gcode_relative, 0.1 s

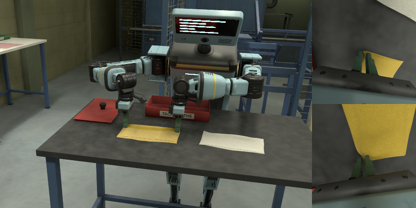R 478 -324 14, 2 0 -100, 100 3 2, 9. L 470 -84 14, 0 -1 -100, 100 3 0, 11. Base. Camera 1711 6 578, -93 -15 -34, -17 99 4

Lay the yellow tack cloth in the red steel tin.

T1 G91 G1 X1.3 Y-0.5 Z-0.8 A0.1 B0.1 C-0.1 S5.9
T2 G91 G1 X0.7 Y0.5 Z0.1 A0.4 B0.0 C0.4 S6.9
